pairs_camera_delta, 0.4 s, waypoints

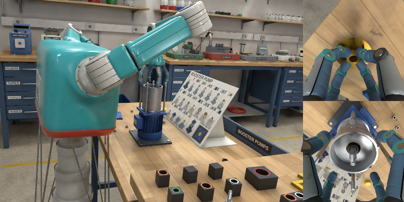R 9 -79 1169, -7 96 27, -34 -27 90, 94, tips 0 -54 123, 54 0 123, 0 54 123, -53 0 123. L -250 7 1640, -7 96 27, 93 -4 38, 15, tips 0 14 123, 14 0 123, 0 -14 123, -14 0 123. Base. Camera 498, 7 -96 -27

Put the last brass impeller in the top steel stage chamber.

R: position x=+52 y=-34 z=-42 grip=-30 thumb thumb_x=+0 thumb_y=+14 thumb_z=+0 index index_x=-18 index_y=+0 index_z=+0 middle middle_x=+0 middle_y=-18 middle_z=+0 ring ring_x=+18 ring_y=+0 ring_z=+0 | L: position x=+37 y=-43 z=-72 rotation rx=+0.0 ry=-0.1 rz=+0.0 grip=-15 thumb thumb_x=+0 thumb_y=-12 thumb_z=-7 index index_x=-20 index_y=+0 index_z=-12 middle middle_x=+0 middle_y=+19 middle_z=-11 ring ring_x=+20 ring_y=+0 ring_z=-12
